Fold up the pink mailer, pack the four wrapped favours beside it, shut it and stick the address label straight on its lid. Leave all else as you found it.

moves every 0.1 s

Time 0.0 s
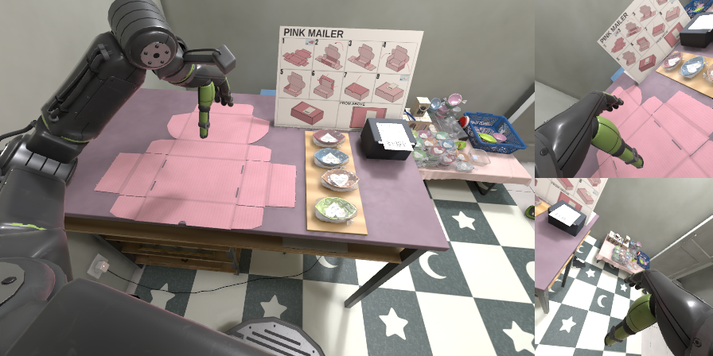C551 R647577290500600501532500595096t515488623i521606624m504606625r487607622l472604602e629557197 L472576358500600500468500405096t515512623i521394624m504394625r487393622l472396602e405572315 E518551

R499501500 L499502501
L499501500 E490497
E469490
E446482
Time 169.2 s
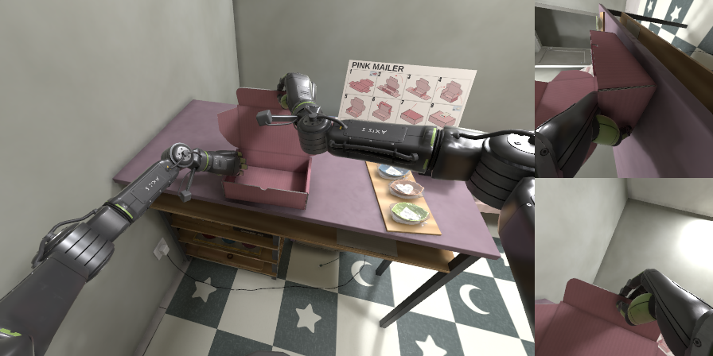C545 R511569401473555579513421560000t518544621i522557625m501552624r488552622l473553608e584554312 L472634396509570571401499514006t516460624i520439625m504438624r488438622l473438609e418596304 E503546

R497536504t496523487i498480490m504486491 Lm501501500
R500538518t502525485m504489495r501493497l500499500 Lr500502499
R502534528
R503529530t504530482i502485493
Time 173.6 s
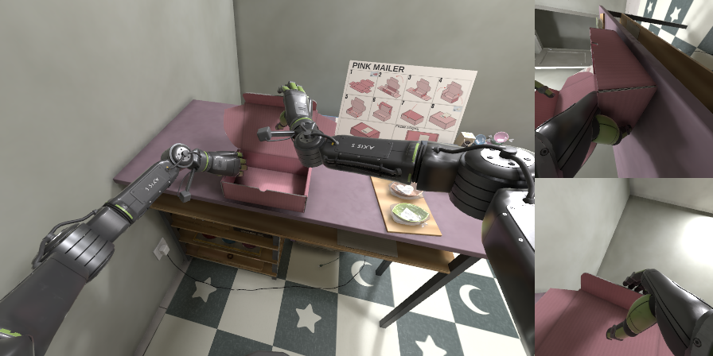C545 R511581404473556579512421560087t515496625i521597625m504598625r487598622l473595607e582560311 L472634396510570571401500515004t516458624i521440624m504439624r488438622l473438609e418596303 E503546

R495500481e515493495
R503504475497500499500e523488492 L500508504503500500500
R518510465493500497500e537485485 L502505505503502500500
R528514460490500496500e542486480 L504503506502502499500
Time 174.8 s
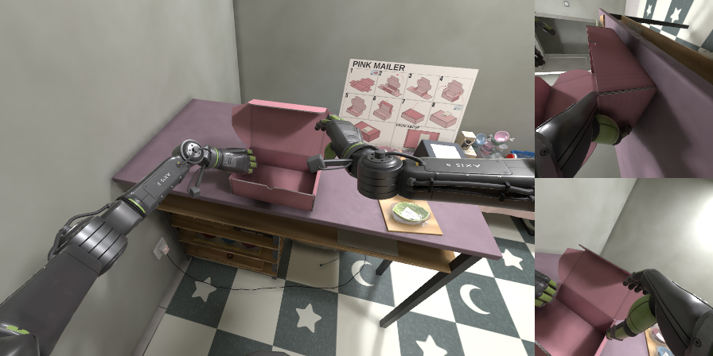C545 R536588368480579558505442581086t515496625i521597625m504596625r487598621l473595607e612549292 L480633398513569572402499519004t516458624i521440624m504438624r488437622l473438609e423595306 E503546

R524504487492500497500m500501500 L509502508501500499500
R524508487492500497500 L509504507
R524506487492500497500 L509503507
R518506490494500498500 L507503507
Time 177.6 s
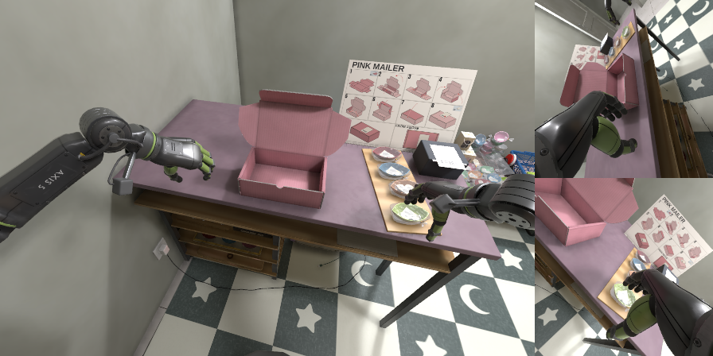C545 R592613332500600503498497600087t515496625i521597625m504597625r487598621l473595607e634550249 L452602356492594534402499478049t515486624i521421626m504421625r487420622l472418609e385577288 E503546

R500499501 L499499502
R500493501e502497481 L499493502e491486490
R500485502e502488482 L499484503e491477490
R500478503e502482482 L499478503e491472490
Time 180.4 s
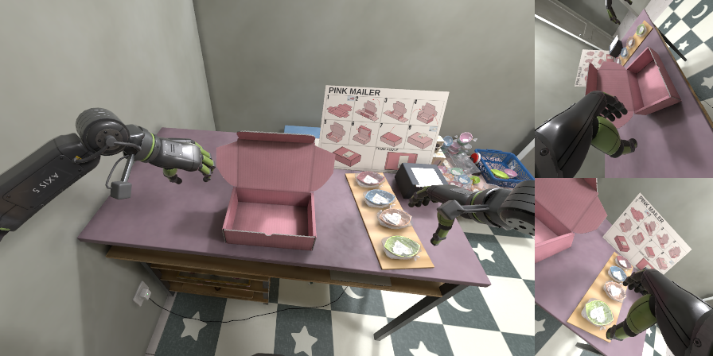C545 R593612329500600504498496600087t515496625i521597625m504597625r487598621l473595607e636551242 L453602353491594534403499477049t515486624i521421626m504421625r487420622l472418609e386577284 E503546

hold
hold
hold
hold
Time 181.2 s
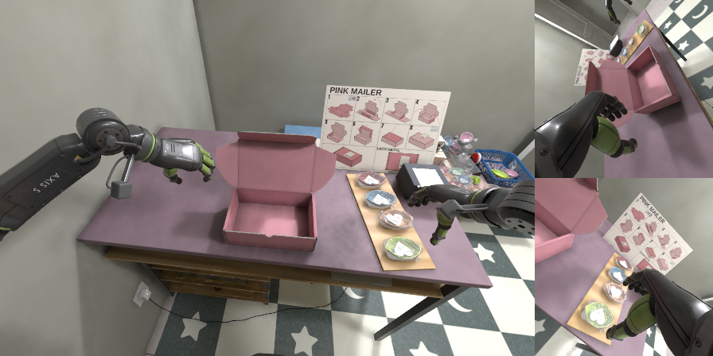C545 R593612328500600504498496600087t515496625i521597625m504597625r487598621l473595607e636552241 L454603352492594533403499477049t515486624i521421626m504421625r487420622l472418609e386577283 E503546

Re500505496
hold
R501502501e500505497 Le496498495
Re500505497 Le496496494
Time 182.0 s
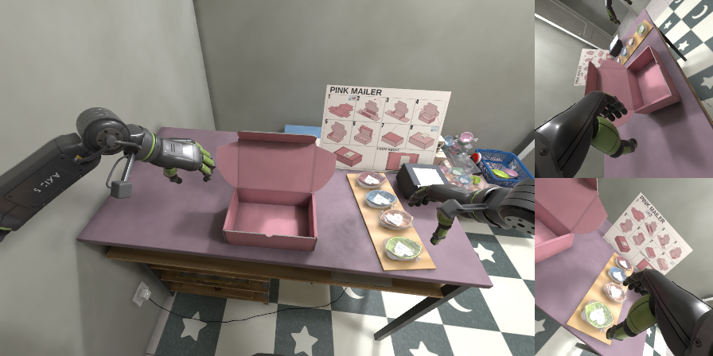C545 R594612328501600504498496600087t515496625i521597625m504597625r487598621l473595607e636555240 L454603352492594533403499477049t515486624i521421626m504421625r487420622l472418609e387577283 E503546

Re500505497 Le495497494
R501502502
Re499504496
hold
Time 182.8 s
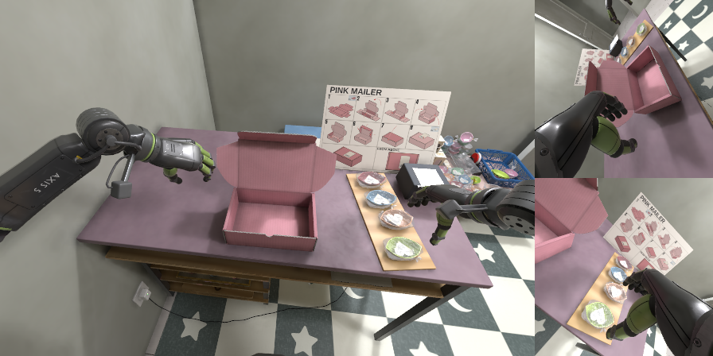C545 R594612328501600504498496600087t515496625i521597625m504597625r487598621l473595607e636561239 L454603352492594533403499477049t515486624i521421626m504421625r487420622l472418609e387577283 E503546

Re499509497
Re499509497
Re498513497
Re497517497
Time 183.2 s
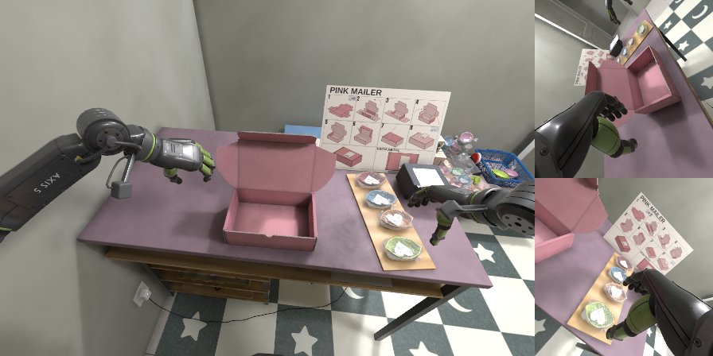C545 R593613328501600503498497600087t515496625i521597625m504597625r487598621l473595607e635567238 L454603352492594533403499477049t515486624i521421626m504421625r487420622l472418609e387577283 E503546

Re496521496
Re493526498
Re494520499
hold
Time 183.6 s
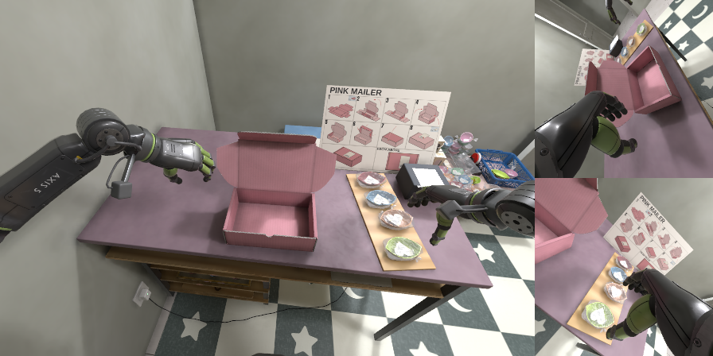C545 R594613328501600503498497600087t515496625i521597625m504597625r487598621l473595607e632578237 L454603352492594533403499477049t515486624i521421626m504421625r487420622l472418609e387577283 E503546

hold
R502521501500501501500
R502541501
R502549500500501500500
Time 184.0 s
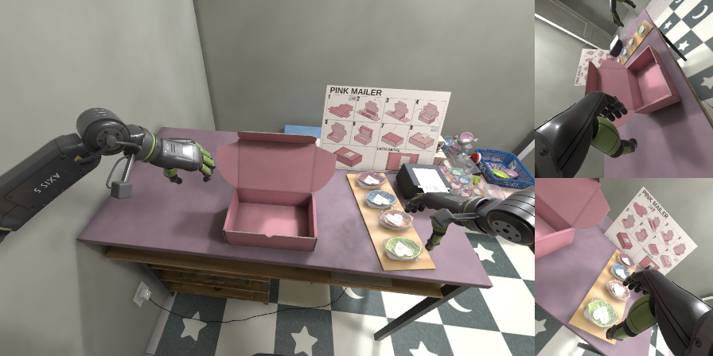C545 R594621328500600503499497600087t515496625i521597625m504597625r487598621l473595607e631581236 L454603352492594533403499477049t515486624i521421626m504421625r487420622l472418609e387577283 E503546

R502544501500501500500
R501529501
hold
hold
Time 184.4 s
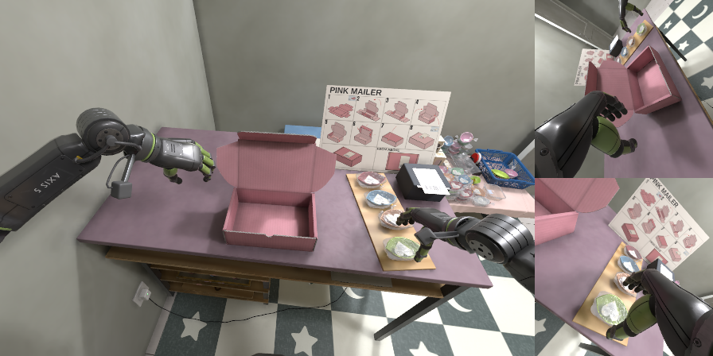C545 R594633328500600503500497600087t515496625i521597625m504597625r487598621l473595607e629587235 L454603352492594533403499477049t515486624i521421626m504421625r487420622l472418609e387577283 E503546

hold
hold
R502502501
R503501500
hold
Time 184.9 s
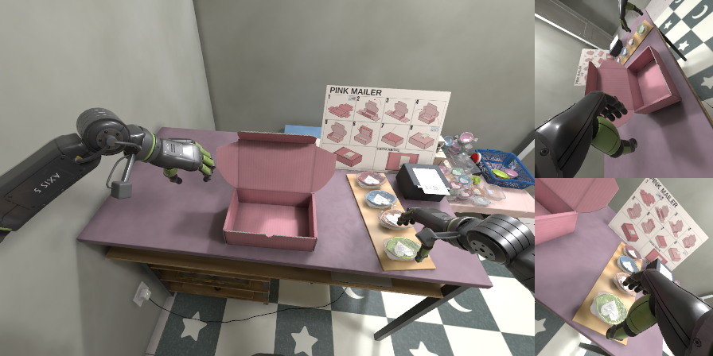C545 R594632328500600504500496600087t515496625i521597625m504597625r487598621l473595607e629586234 L454603352492594533403499477049t515486624i521421626m504421625r487420622l472418609e387577283 E503546

hold
hold
R504514501
R506525501
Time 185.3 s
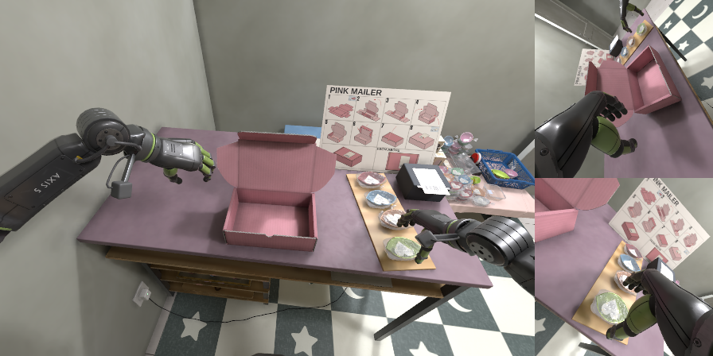C545 R595636328500600503500497600087t515496625i521597625m504597625r487598621l473595607e629587234 L454603352492594533403499477049t515486624i521421626m504421625r487420622l472418609e387577283 E503546

R504531501
R502530501
R501525501
R501518501
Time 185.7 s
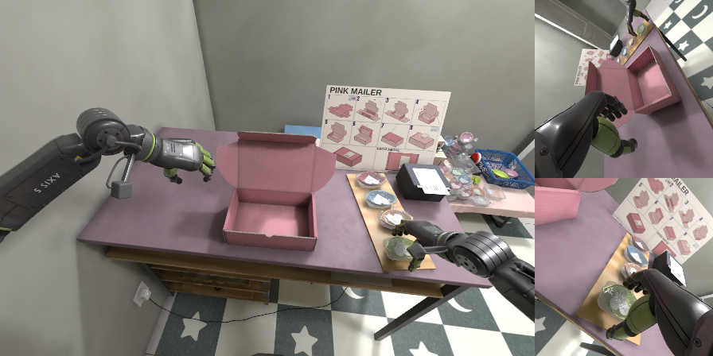C545 R596646328500600503500497600087t515496625i521597625m504597625r487598621l473595607e626592233 L454603352492594533403499477049t515486624i521421626m504421625r487420622l472418609e387577283 E503546

R501511501
hold
hold
hold
R501502502t500511500i500487500m500488500r500488500l499487502
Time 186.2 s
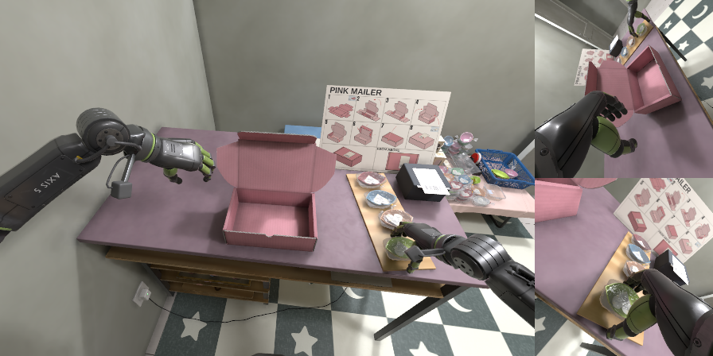C545 R596648328500600503500497600086t515496625i521597625m504597625r487597621l473595607e625593232 L454603352492594533403499477049t515486624i521421626m504421625r487420622l472418609e387577283 E503546

R501502503
R501502504t500510500i500488500m500488500r500488500l500489501
Rt500510500i500488500m500488500r500488500l500495500
R501502502t500501500i500497500m500492500r500493500l500498500
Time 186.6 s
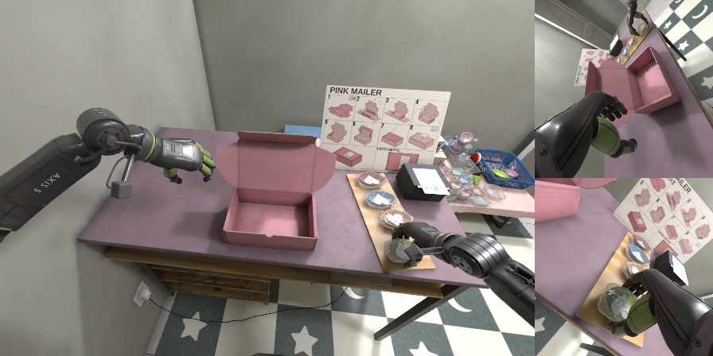C545 R596648328500600503500497600060t515507625i521582626m504581626r487580622l473581609e625594233 L454603352492594533403499477049t515486624i521421626m504421625r487420622l472418609e387577283 E503546

R500498502t500503500m500502500r500497500l500500501
R497477503500498500500t501509500i500498500l500501500
R492456504500495500500t501513500i500496500m500502500
R478453507500488500500t501510500i500495500m500499500
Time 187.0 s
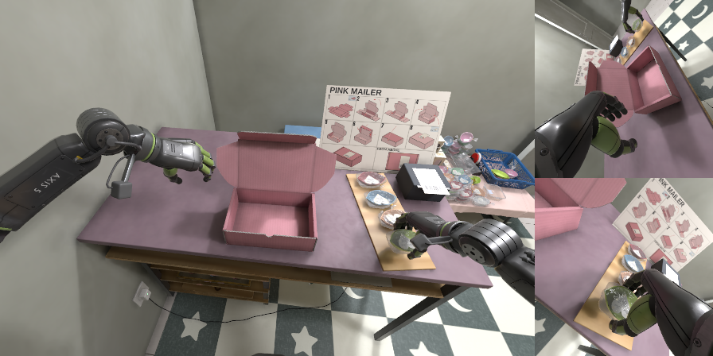C545 R594638329500600504497496600060t515509625i521584626m504584625r487580622l473581609e627589235 L454603352492594533403499477049t515486624i521421626m504421625r487420622l472418609e386577283 E503546

R464461510500481500500t500510499i500491499m500495499r500498500l500498500
R454472513500476500500i500490499
R448481515500473501500r500497500
R445490515499471501500t500510500m500498500
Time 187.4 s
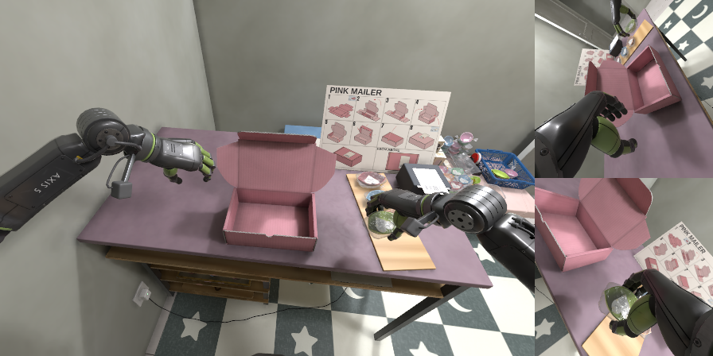C545 R571623334499600503458496591058t515509624i521582625m504582625r487579622l473579609e625591247 L454603352492594533403499477049t515486624i521421626m504421625r487420622l472418609e387577283 E503546

R445496515500471500500
R445499515500471500500
R444501514500472501500
R444502514500472501500
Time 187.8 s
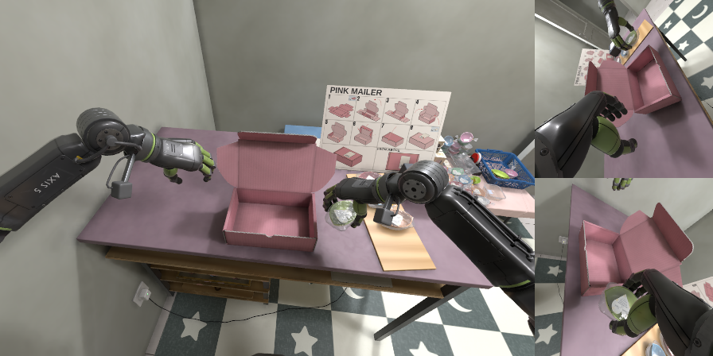C545 R547623340498600502424497565059t515509624i521583625m504582625r487579622l473579609e613598266 L454603352492594533403499477049t515486624i521421626m504421625r487420622l472418609e387577283 E503546

R444503514500473500500
R442505515501476500500
R441507516501479501500
R440508515500482501500
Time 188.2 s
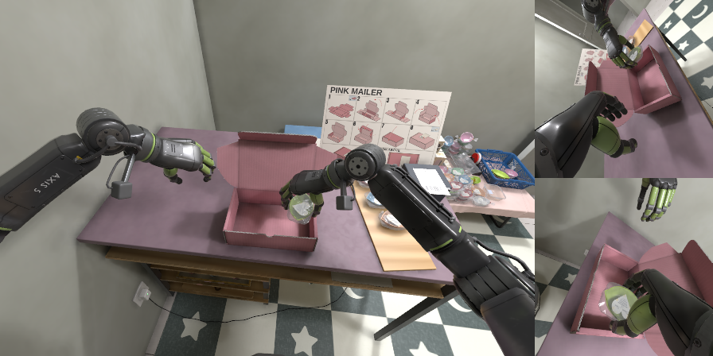C545 R521624346497600501406497535059t515509624i521583625m504582625r487579622l473579609e596599284 L454603352492594533403499477049t515486624i521421626m504421625r487420622l472418609e387577283 E503546

R440508515500483500500
R439509515501483500500
R444508515501484500500
R466506509500491500500
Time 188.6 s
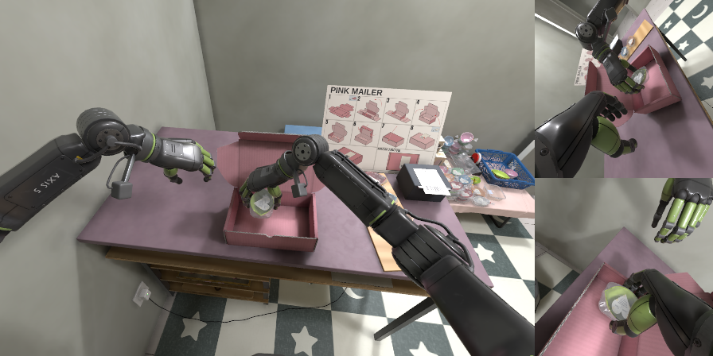C545 R496627352497600500401497511059t515509624i521583625m504582625r487579622l473579609e573596297 L454603352492594533403499477049t515486624i521421626m504421625r487420622l472418609e387577283 E503546

R490503504500497501500
R502502501
hold
hold
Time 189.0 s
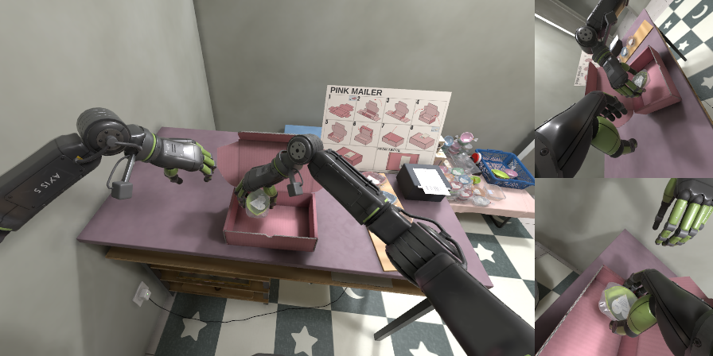C545 R495627352496600500401496510059t515509624i521583625m504582625r487579622l473579609e570596298 L454602352492594533403499477049t515486624i521421626m504421625r487420622l472418609e387577283 E503546

hold
R500502502
hold
hold
hold
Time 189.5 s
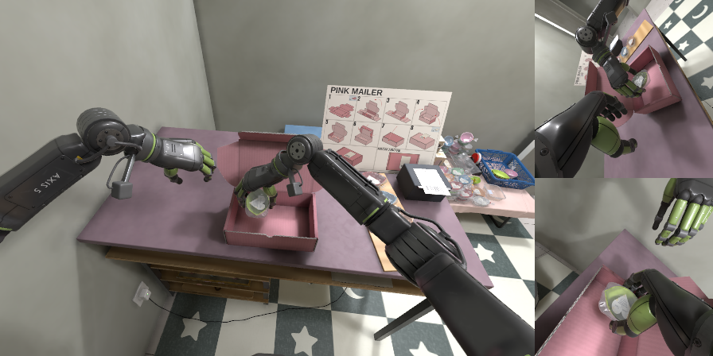C545 R495628352496600500401496510059t515509624i521583625m504582625r487579622l473579609e570596298 L454603352492594533403499477049t515486624i521421626m504421625r487420622l472418609e387577283 E503546

R500520501i499493500r501497499
R499538501
R500545501
R501542501
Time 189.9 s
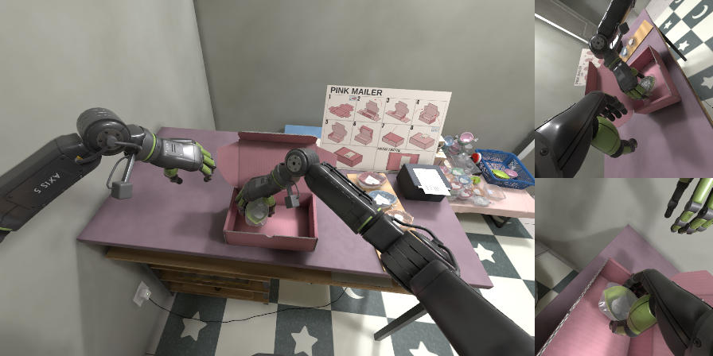C545 R494637352496600500401496510059t515509624i521583625m504582625r488578621l473579609e568600296 L454603352492594533403499477049t515486624i521421626m504421625r487420622l472418609e387577283 E503546

R501532501
R501520501
R501510501
hold
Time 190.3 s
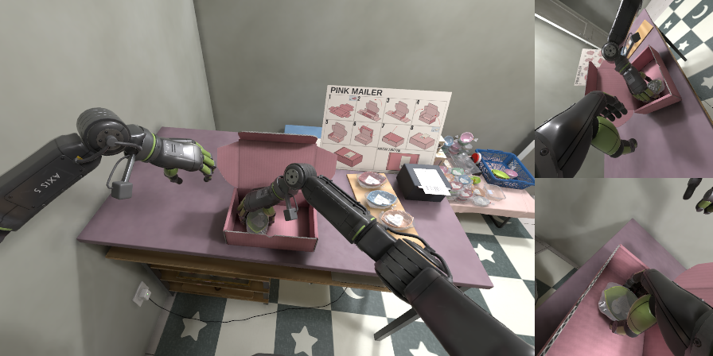C545 R495649352496600500401496510059t515509624i521583625m504582625r488578621l473579609e566602294 L454603352492594533403499477049t515486624i521421626m504421625r487420622l472418609e387577283 E503546

hold
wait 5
R501501501t500506500i500496500m500499500r500499500
R501500501t500499500i500499500m500499500r500499500
Rt500498500i500502500m500502500r500502500l500502500
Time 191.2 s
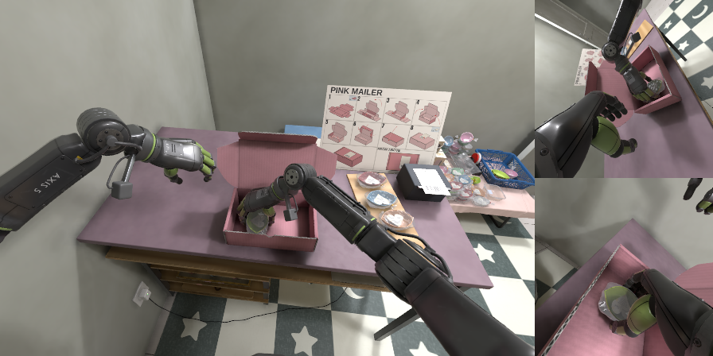C545 R495649352496600500401496510060t515509624i521583625m504583625r488579621l473579609e566603294 L454603352492594533403499477049t515486624i521421626m504421625r487420622l472418609e387577283 E503546

Rt500496500i500504500m500505500r500504500l500505500
Rt500491500i500511500m500512500r500513501l500515498
Rt500489500i500513500m500513500r500517500l500516497
Rt500492500i500509500r500514500
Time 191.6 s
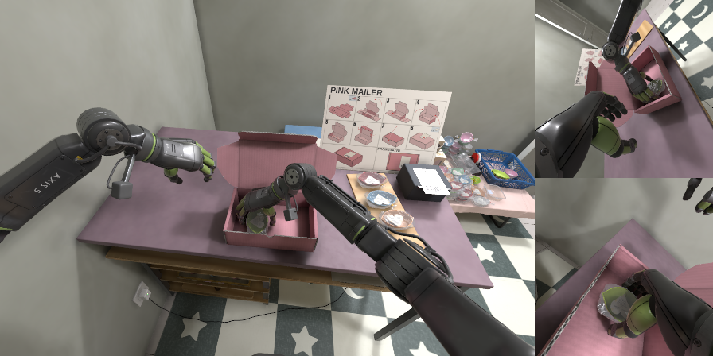C545 R495649352496600500401496510075t515501625i521591626m504591626r487588622l473591608e566602294 L454603352492594533403499477049t515486624i521421626m504421625r487420622l472418609e387577283 E503546

Rt500497500l500504498
hold
hold
R501499502
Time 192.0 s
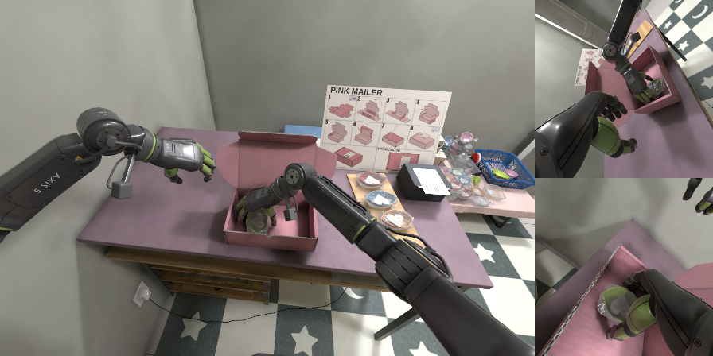C545 R495649352496600500401496510087t515496624i521597626m504597625r487598622l473595607e566602294 L454603352492594533403499477049t515486624i521421626m504421625r487420622l472418609e387577283 E503546

R501494502
R503480501
R506463500500501500500
R514456498500504500500
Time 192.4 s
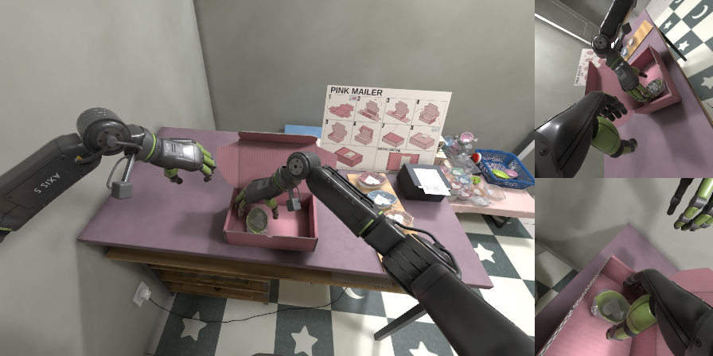C545 R496639352496600501401496511087t515496624i521597626m504597625r487598622l473595607e569600295 L454603352492594533403499477049t515486624i521421626m504421625r487420622l472418609e387577283 E503546

R525463496500507500500
R538474493499510500500
R550484490499513500500
R557491488499515500500
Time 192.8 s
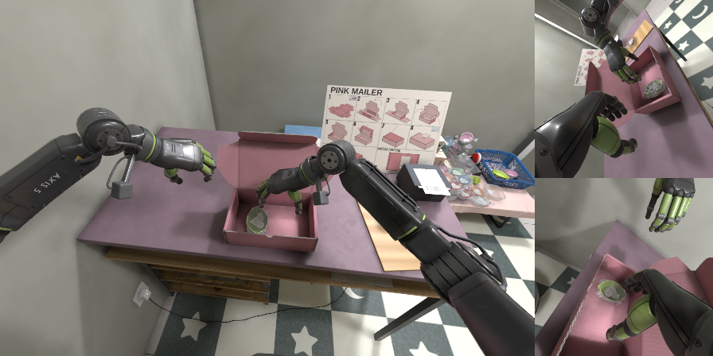C545 R514625348497600502404497528087t515496624i521597626m504597625r487598622l473595607e585600290 L454603352492594533403499477049t515486624i521421626m504421625r487420622l472418609e387577283 E503546

R559494488499516500500
R559495490500518501500
R559496493500520501500
R561498495500521500500
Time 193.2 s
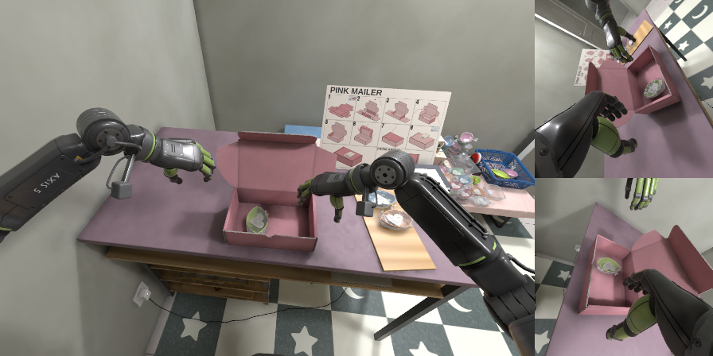C545 R536623343496600503414495551087t515496624i521597626m504597625r487598622l473595607e604600276 L454603352492594533403499477049t515486624i521421626m504421625r487420622l472418609e387577283 E503546

R561501498500523500500
R561502499500525501500
R561502499500525501500
R562502499500525500500
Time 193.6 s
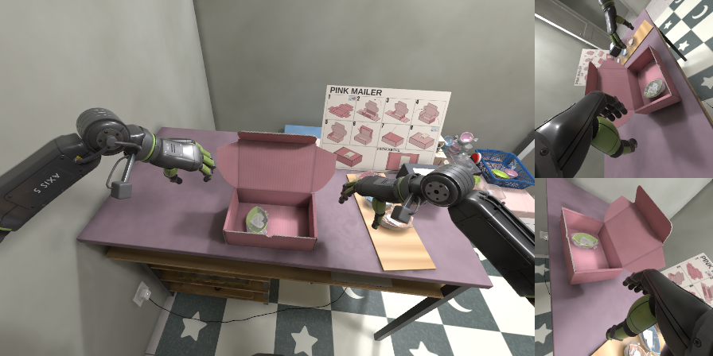C545 R565622342497600505442494581087t515496624i521597626m504597625r487598622l473595607e618596260 L454603352492594533403499477049t515486624i521421626m504421625r487420622l472418609e387577283 E503546

R562503500500526500500
R559506503500525500500
R554511509500524500500
R548519518499523500500
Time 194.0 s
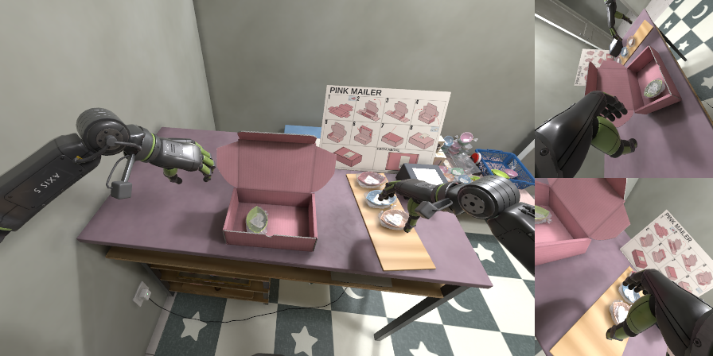C545 R590625344498600506476494597087t515496624i521597626m504597625r487598622l473595607e625591249 L454603352492594533403499477049t515486624i521421626m504421625r487420622l472418609e387577283 E503546

R541528527497522499500
R528526525497517499500
R513514513499508499500
hold
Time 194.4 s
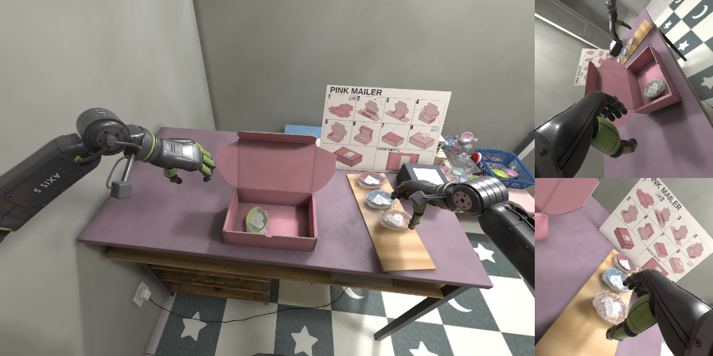C545 R600632351500600503495497600087t515496624i521597626m504597625r487598622l473595607e621595253 L454603352492594533403499477049t515486624i521421626m504421625r487420622l472418609e387577283 E503546

R501502501
hold
hold
hold
hold
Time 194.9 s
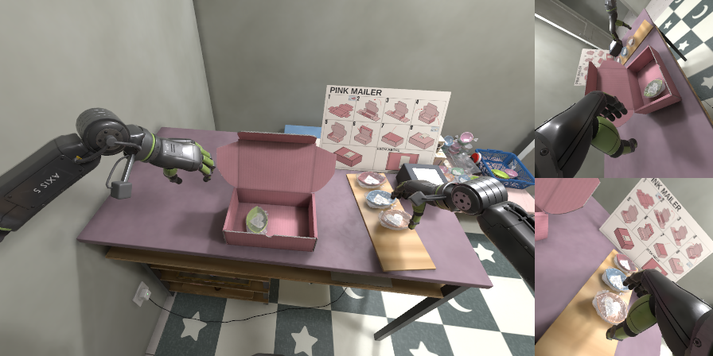C545 R599632351500600504495496600087t515496624i521597626m504597625r487598622l473595607e621595253 L454603352492594533403499477049t515486624i521421626m504421625r487420622l472418609e387577283 E503546

R500503502
hold
hold
hold
R503513503500503500500
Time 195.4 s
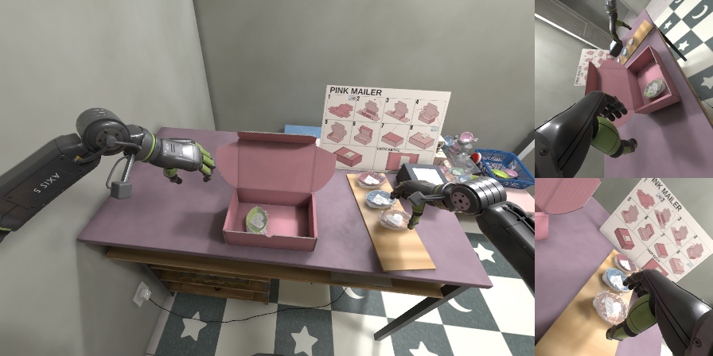C545 R599633351500600504495496600087t515496624i521597626m504597625r487598622l473595607e621595253 L454603352492594533403499477049t515486624i521421626m504421625r487420622l472418609e387577283 E503546

R504524504500505500500
R503531503500504500500
R502530502
R501526501
